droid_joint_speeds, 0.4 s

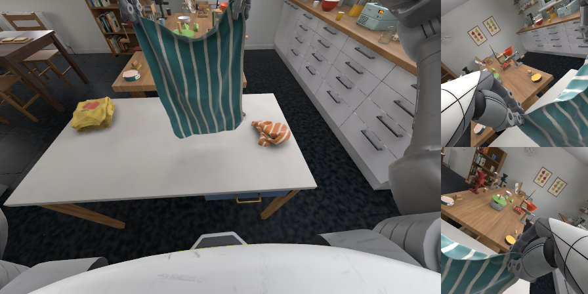R joints 96 54 -48 122 72 -102 85, 593 -83 1321, 17 9 -98, 98 -1 17, 0, tips 18 48 132, 25 61 135, 6 58 134, -11 55 131. L joints 83 63 -34 120 78 -92 59, 605 160 1322, 14 -13 -98, -95 27 -17, 0, tips 17 -44 136, 26 -56 136, 6 -53 136, -12 -51 131. Torso joints 722. Base. Camera 130 -6 1412, 60 -5 -80, -9 -100 0

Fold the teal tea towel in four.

[0.00, 0.00, 0.00, 0.00, 0.00, 0.00, 0.00, 1.00, 0.000, 0.000, 0.002, 0.000, 0.000, 0.000, 0.000, 0.000, 0.000, 0.000, 0.000, 0.000, 0.00, 0.00, 0.00, 0.00, 0.00, 0.00, 0.00, 1.00, 0.000, 0.000, 0.000, 0.000, 0.000, 0.000, 0.000, 0.000, 0.000, 0.000, 0.000, 0.000, 0.000, 0.000, 0.000, 0.000]
